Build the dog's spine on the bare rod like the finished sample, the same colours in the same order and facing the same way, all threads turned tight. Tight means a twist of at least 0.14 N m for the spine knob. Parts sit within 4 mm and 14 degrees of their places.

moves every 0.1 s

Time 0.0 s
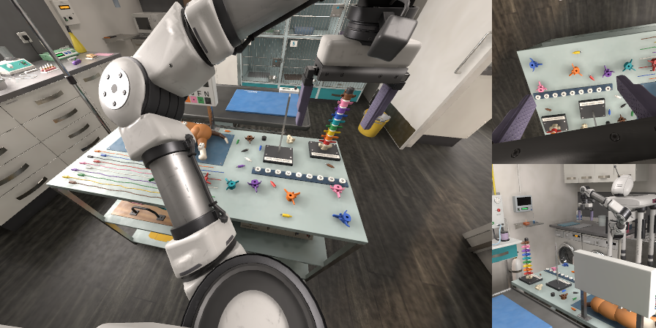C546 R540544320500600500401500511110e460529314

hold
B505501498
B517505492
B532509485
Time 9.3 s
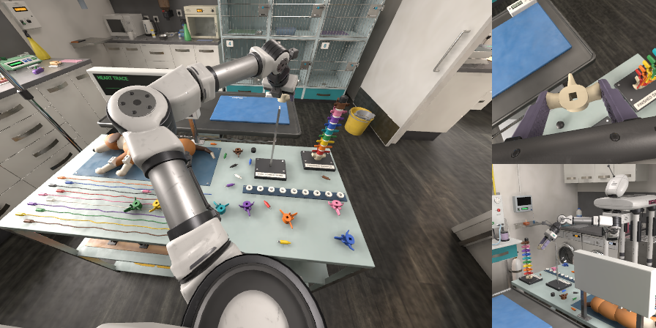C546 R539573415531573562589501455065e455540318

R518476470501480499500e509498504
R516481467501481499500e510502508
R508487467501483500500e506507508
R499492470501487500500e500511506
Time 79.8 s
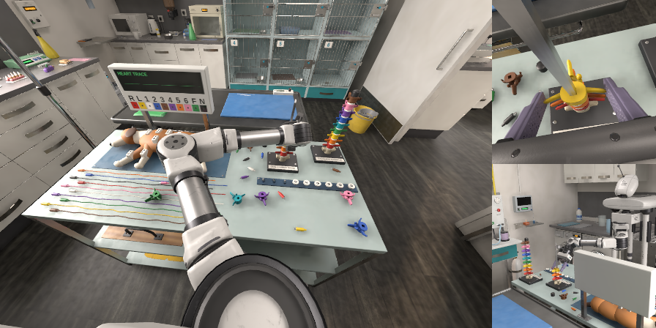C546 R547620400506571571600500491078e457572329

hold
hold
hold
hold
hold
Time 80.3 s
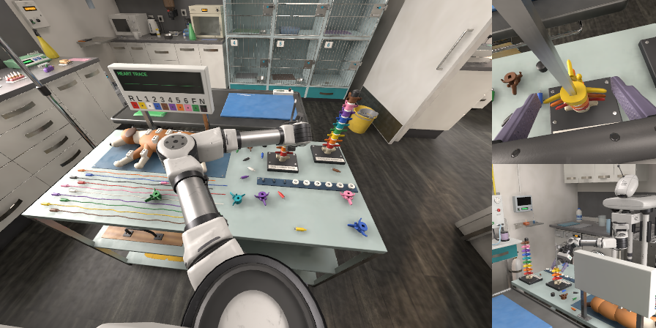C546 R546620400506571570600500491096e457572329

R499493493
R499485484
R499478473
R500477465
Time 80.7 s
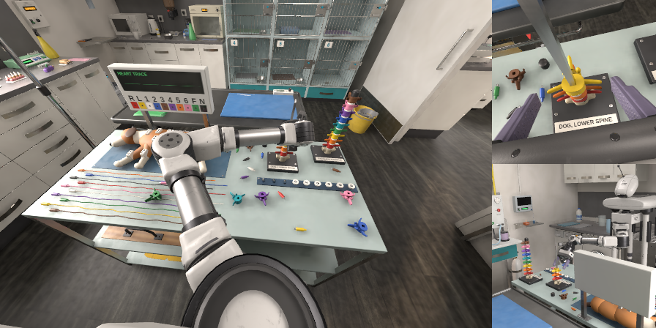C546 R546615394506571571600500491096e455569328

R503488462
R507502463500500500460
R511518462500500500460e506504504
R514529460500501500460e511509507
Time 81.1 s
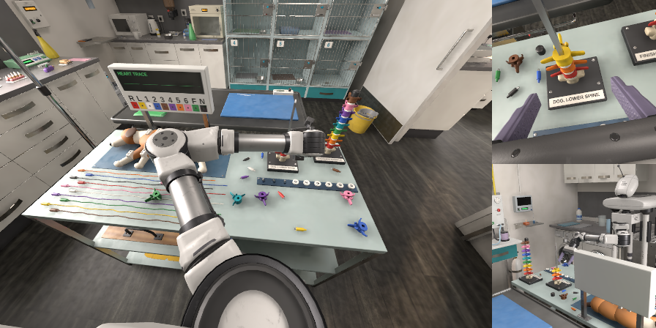C546 R549615378506570571600500491095e454568327

R515534459e513513509
R515535462499501500460
R512536474499500500472
R509537487
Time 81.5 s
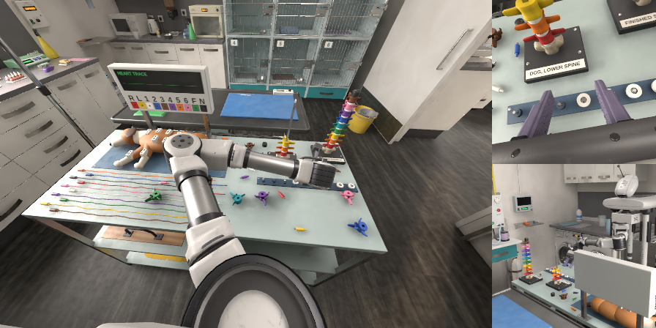C546 R554629363507571570600500490056e460574331

R506533498
R503526504
R501515504
hold
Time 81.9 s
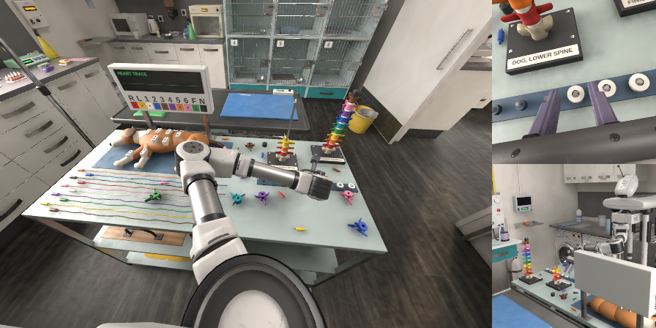C546 R556640363507571570600500490038e463581332

hold
hold
R500507504
R499513507
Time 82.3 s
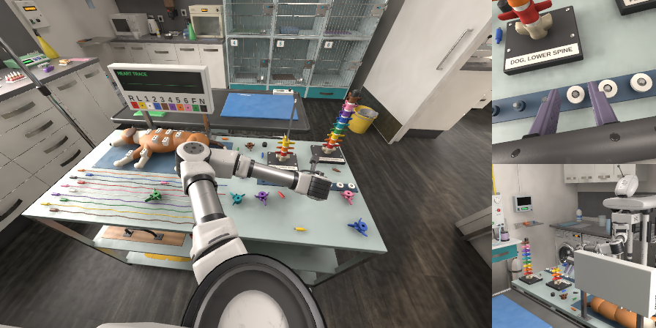C546 R556642364507571570600500490038e463581332

R500514507
R500511505500501500462
R500507503
hold
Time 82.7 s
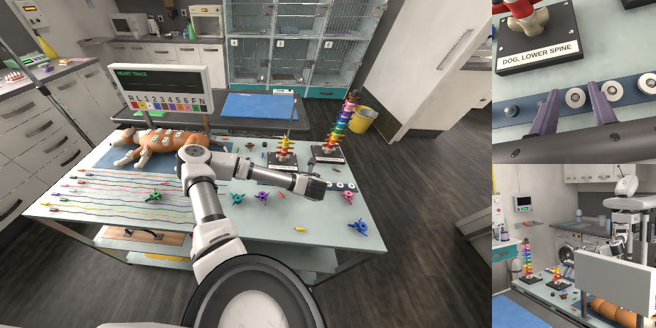C546 R556646366508571570599500489036e463584332

R500501500
hold
hold
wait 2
R500491500
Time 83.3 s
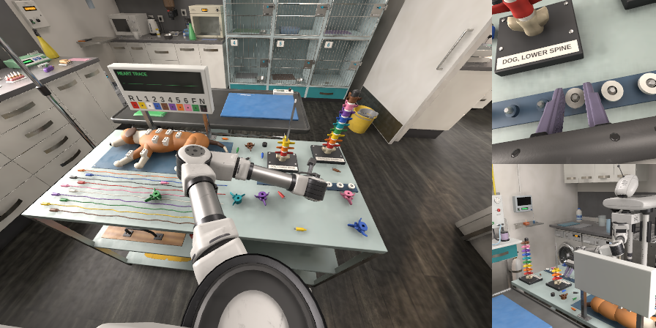C546 R556646366508571570599500489026e463584332

R500479500e500486500
R499464502
R499455503
R498449506
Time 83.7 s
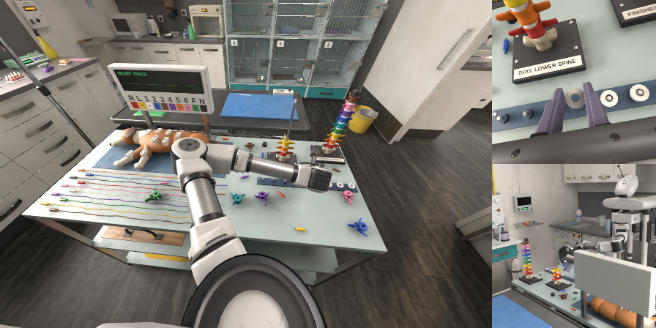C546 R556633367508571570599499489026e461576332

R497447509
R495446513e494470493
R495447515
R495447517
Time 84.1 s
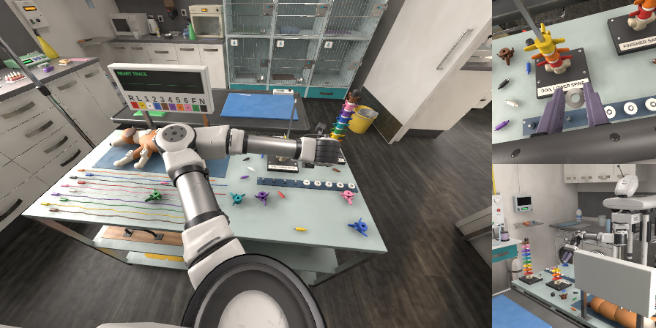C546 R554610372508571570599500489026e459564329

R494447517
R494447517
R494448517
R494448517
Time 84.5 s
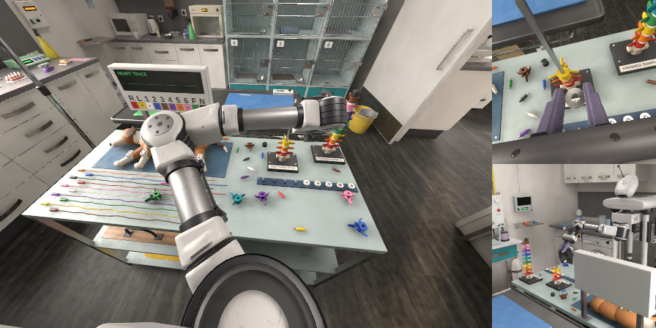C546 R552588379508571570599500489026e457555326

R494448518
R494451522
R494458526
R493471531
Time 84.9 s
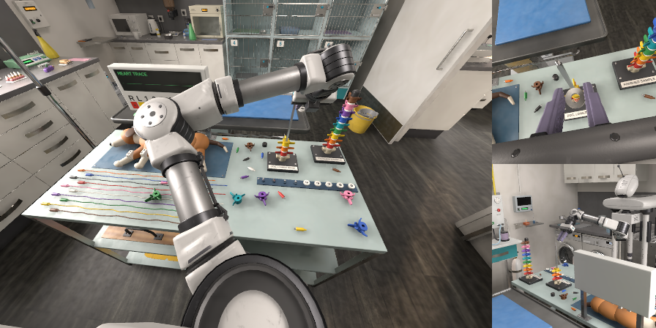C546 R549568388508571570599500490026e459548324

R493484534
R495496531
R496503525
R497504514
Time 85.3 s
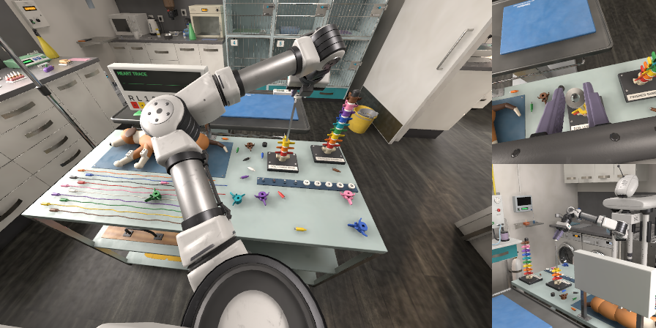C546 R547564401507571570599500490026e462548326

R499502505
hold
hold
hold
R500502500
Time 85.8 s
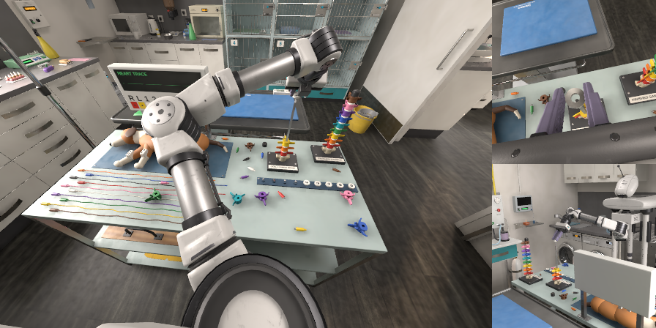C546 R547565402507571570599500490026e462548326

R500503500
R500506500
R500510500
R500515500
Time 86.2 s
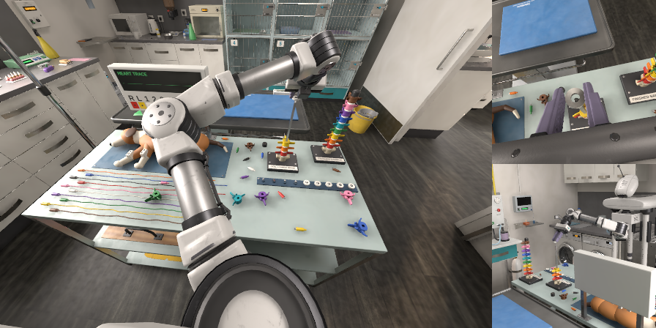C546 R547567402507571570599500490026e461549326

R500520500
R500530500
R500540501
R499546501
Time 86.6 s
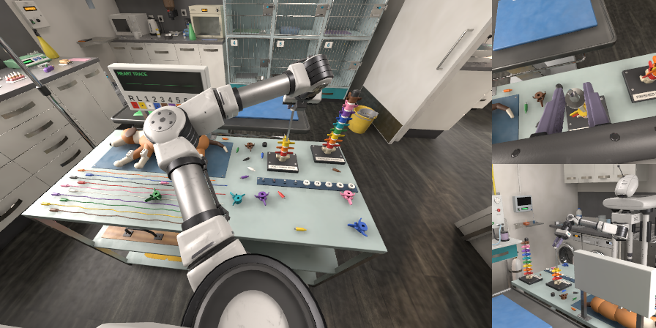C546 R547579402507571570599500490026e459555327

R500549500
R500550500
R500549500
R500545500
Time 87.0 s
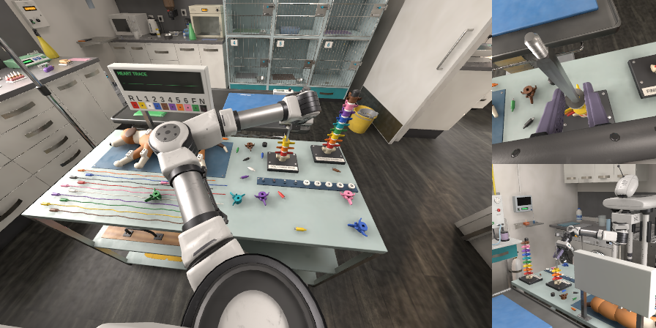C546 R547600402508571570599500490026e457565328

R500540500
R500530500
R500519500
R500511500
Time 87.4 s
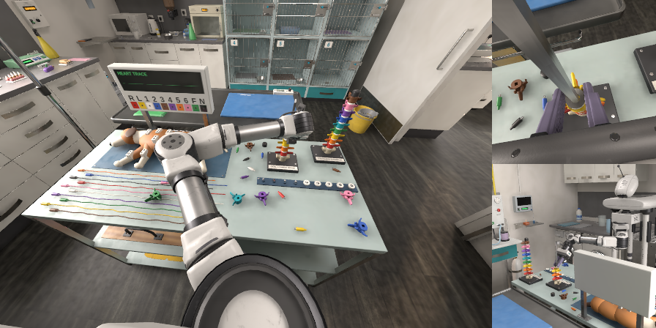C546 R547613402508571570599500489026e457572329

R500507500
R500504500
hold
hold
R500500500500500500514
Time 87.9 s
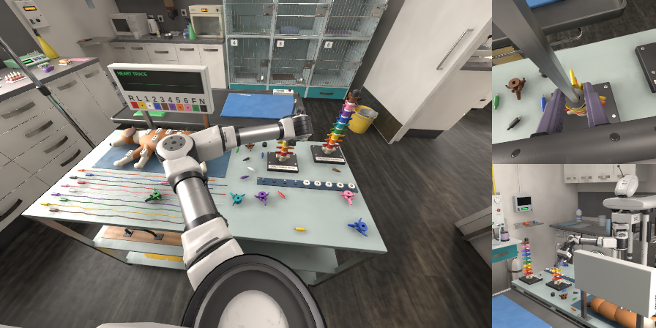C546 R547615402508571570599500489026e457573329

hold
hold
hold
hold
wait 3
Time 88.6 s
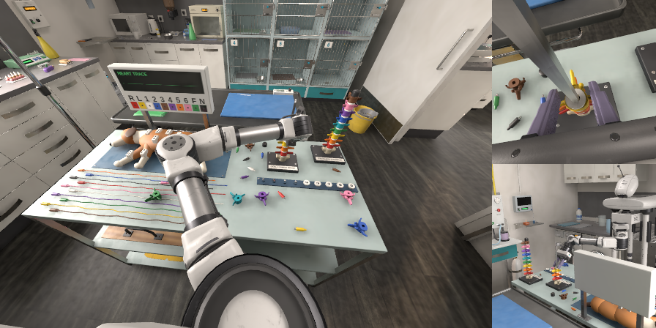C546 R547615402508571570599500489040e457573329

R499493493
R498486485500499500500
R492481478500497500500
R484481475500493500500
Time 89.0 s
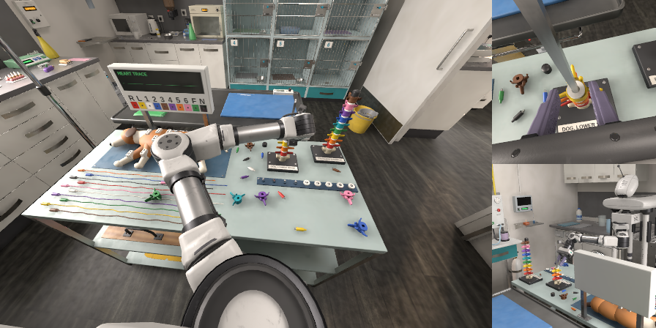C546 R545610396506571570600500491040e455570328

R471486473500486500500
R459492473500480501540
R450499476500475501540
R445505479500472500540
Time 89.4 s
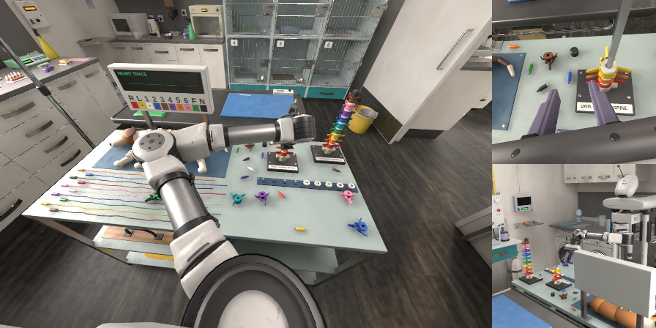C546 R530606386488570570599500517040e448566323

R443510482500471500540e486496488
R443512484499471501540e487481486
R443512484499471501538e490468484
R443512484500470500500e492467483
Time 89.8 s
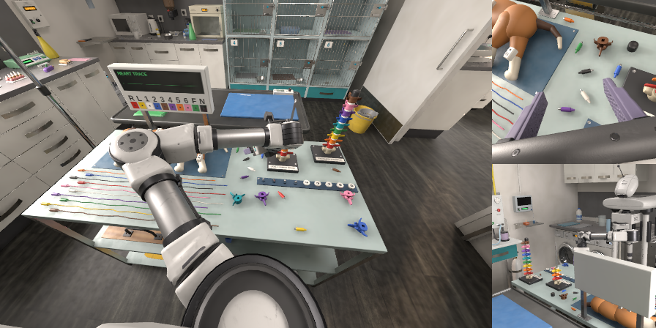C546 R506611379461571559583500555084e442560317

R443512485500470500500e491477484
R444512485500471500500e489492486
R445512485499472500500e490493487
R445513485499472501500e491490487
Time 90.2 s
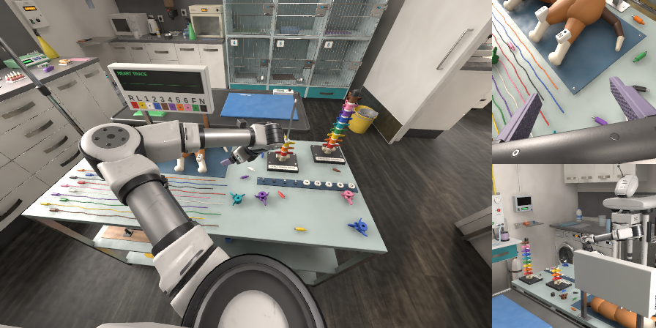C546 R482616372441571538553500585093e438553310

R446512485500472501500e490496487
R447512485500472500500
R447512485500473500500e489501487
R447512485500473500500e493494488
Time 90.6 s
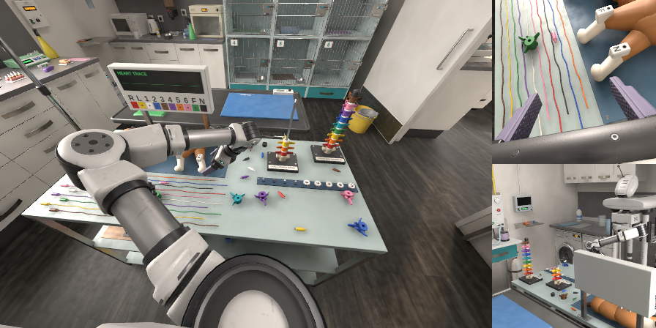C546 R459621366430571511516500599093e433553304

R448511485500473500500e492498488
R449512486500473500500
R449513486499474500500
R450514485499475500500e494502493
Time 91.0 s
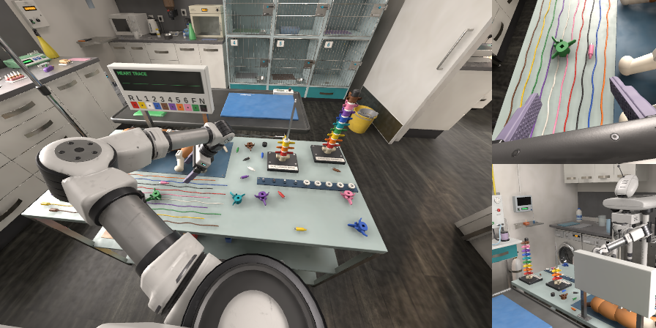C546 R437626361431571483476500597093e429554299

R451516485500476500500e495501494
R453517486501477501500
R457522486500480500500
R462523487500484500500
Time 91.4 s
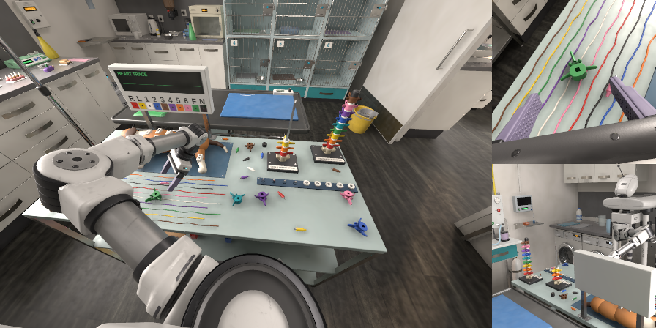C546 R417634355441571461445500584093e426558297

R473522489500489500500
R484519492
R493512496500498500500
hold
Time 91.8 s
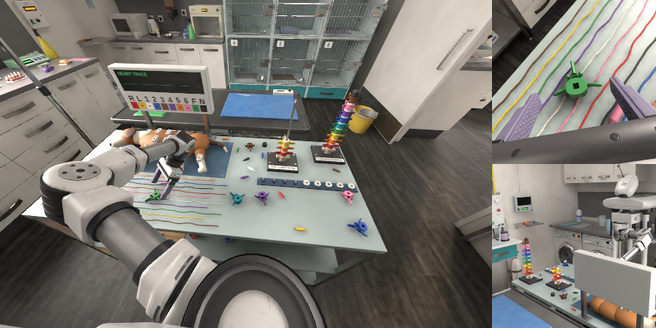C546 R409642351445571455437501578093e424564296

hold
hold
hold
R496507497500501500500
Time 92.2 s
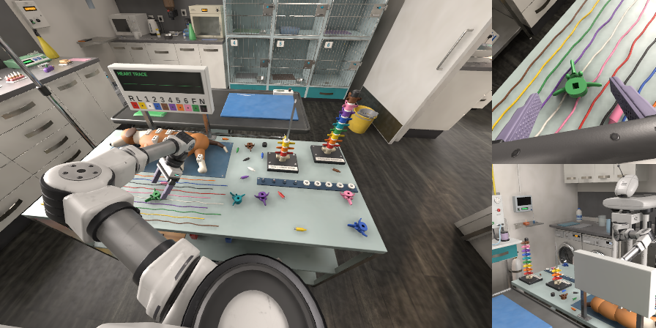C546 R409642351445571455437500577093e424564296

R492515495
R491517494500501500500
R494513496500501501460
R497508498500500500460
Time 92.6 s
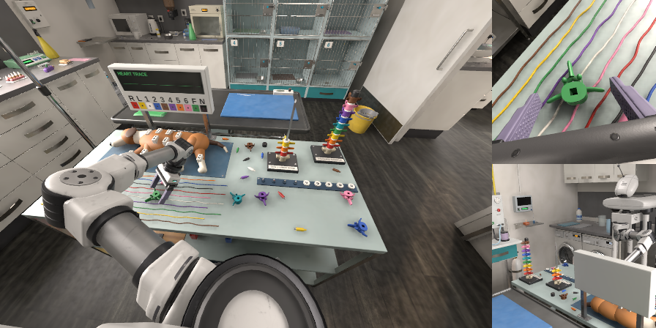C546 R406648349445570456438500578093e423566295

R499504500501500500460
R500501500
R500500500500500500460
R500499500500500500460
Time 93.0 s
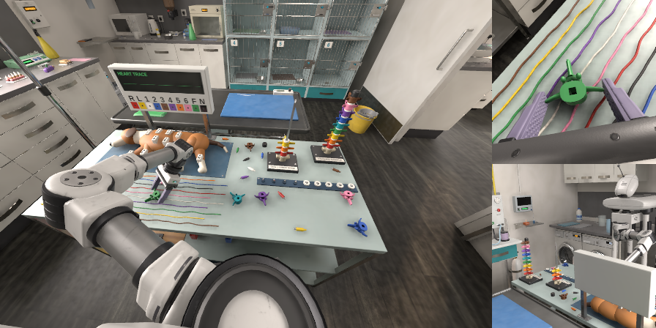C546 R405649349445571456438500578074e423567295

R500500500500500500490
R500500500500500500490
R500500500500500500490
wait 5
R500489500
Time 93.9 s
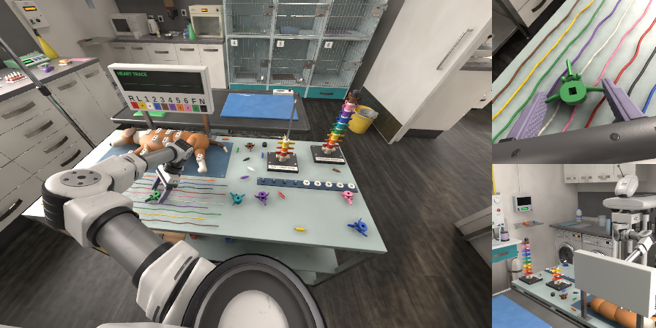C546 R406649349445571456438500578074e423567294

R502477500500501500500
R508465502500505500500
R517458504499509500500
R527456507499515500500
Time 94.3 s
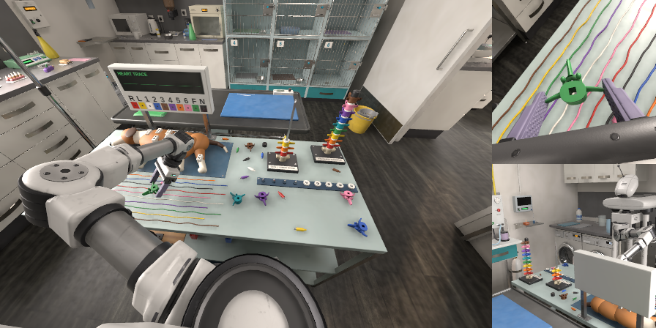C546 R409636350442571460443500582074e423558292

R535459510500519500500
R541464512500522500500
R544467512500524500500
R546470513500526500500
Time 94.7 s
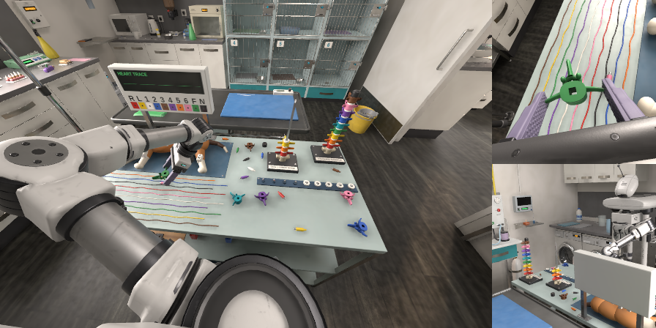C546 R426620354432571480472500596074e427545290

R547472513500526500500e509482499
R548473514499526500500e503496501
R548473514499527500500e502498501
R549473514500527500500e504493501
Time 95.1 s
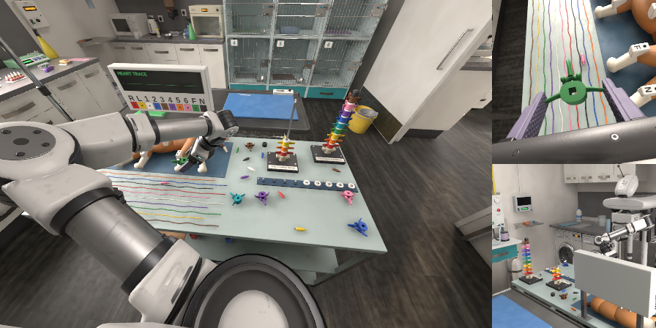C546 R446608360430571507510500599074e430540290

R550472514500528500500e503499504
R550472514500528500500e502501505
R550473514500528499500e504499505
R551472515500528499500e502506509
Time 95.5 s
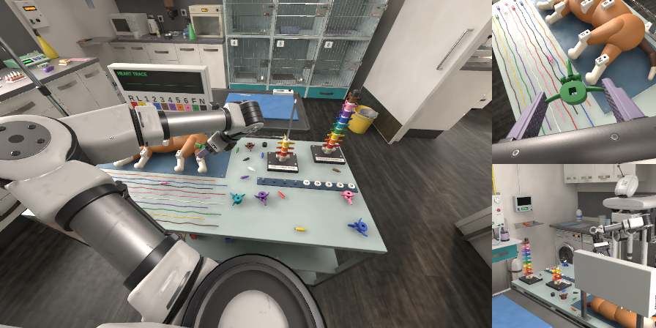C546 R467596365438571535549500587074e431539292

R551472515500528500500e503508511
R551473515500528500500
R552472515500528500500
R553471514500529499500e506506514
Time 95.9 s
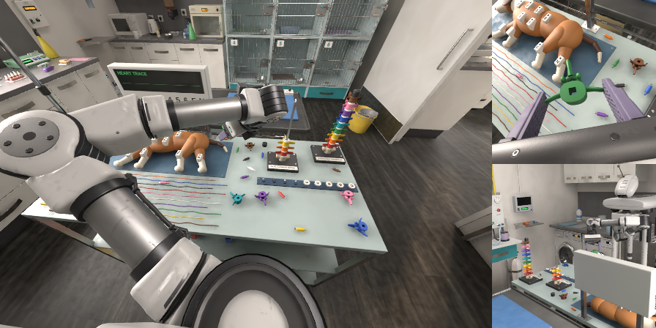C546 R489584371457571556580501560074e434539297

R553472515500529499500e504516519
R551474516500528499500e508513520
R552474517501527500500
R553475518501526500500
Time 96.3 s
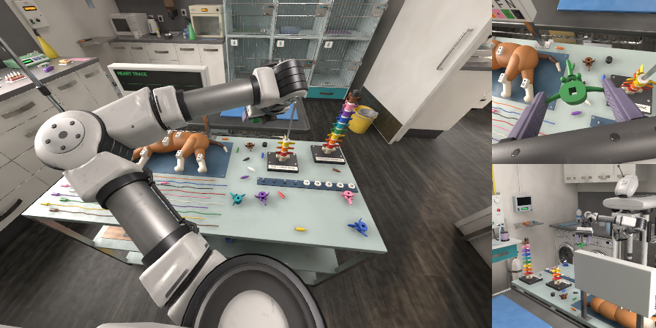C546 R512572378483571568597500523074e438544305

R553477520500524500500
R550481523500521499500e523516531
R546487524500517499500e525519532
R535494522501510499500e523511524
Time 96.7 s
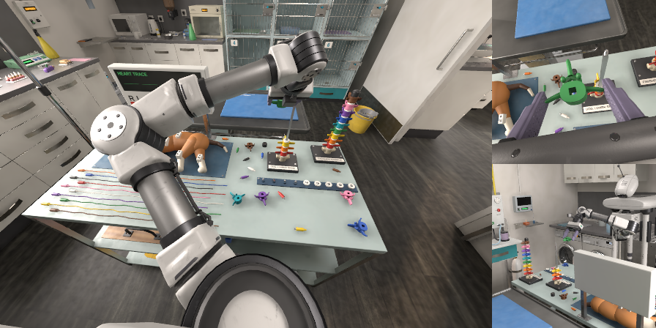C546 R533564387505571570600500493074e447548316

R524497517501505500500
R512499510
hold
hold
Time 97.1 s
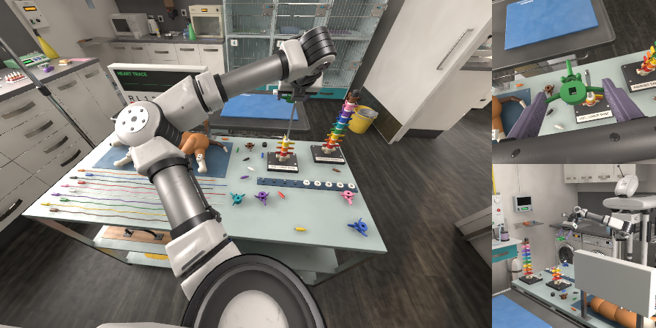C546 R540564391508571570599500488074e453548320

hold
R510501512
R518502523
R519502523
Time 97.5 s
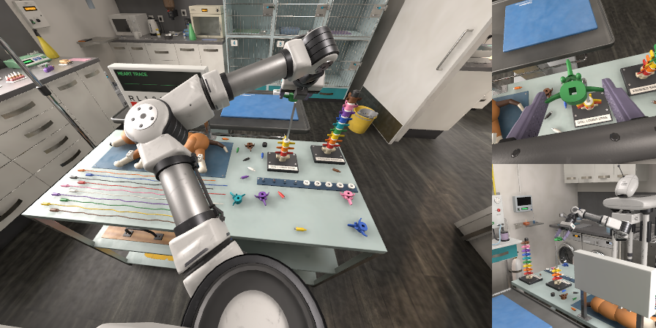C546 R543564396508571570599500488074e457548323

R512502515
R505503507
R501507502
R500510500
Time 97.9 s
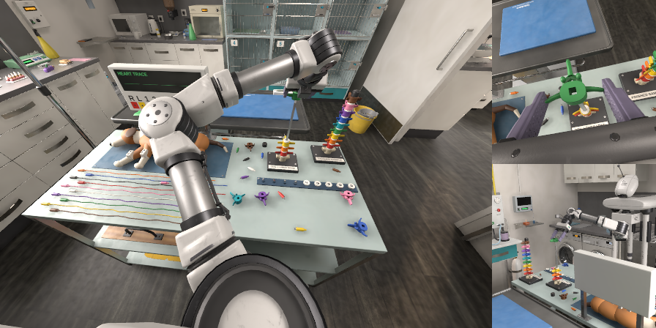C546 R546566400508571570599500488074e460549325

R500511500
R500513500
R500516500
R500524500
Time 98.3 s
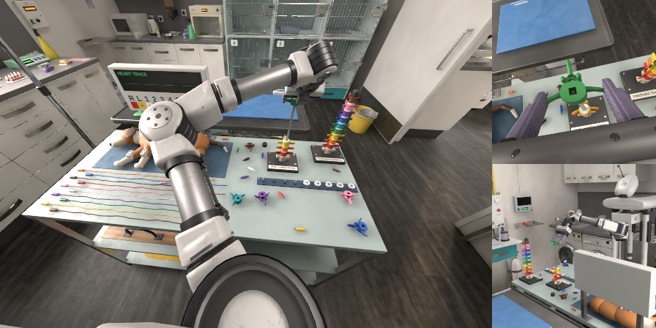C546 R546571400508571570599500488074e459551326

R500532500
R499540500
R500546500
R500549500
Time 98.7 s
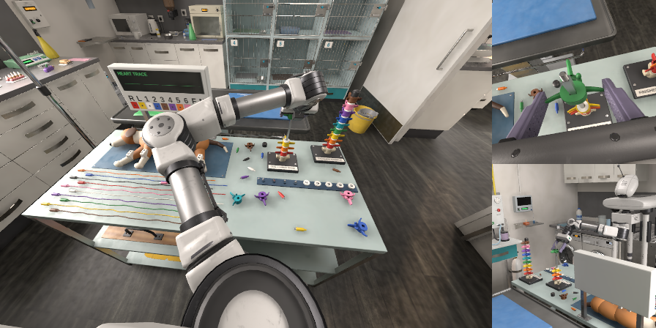C546 R546587400508571570599500488074e457558327

R500549500
R500545500
R500539500
R500529500
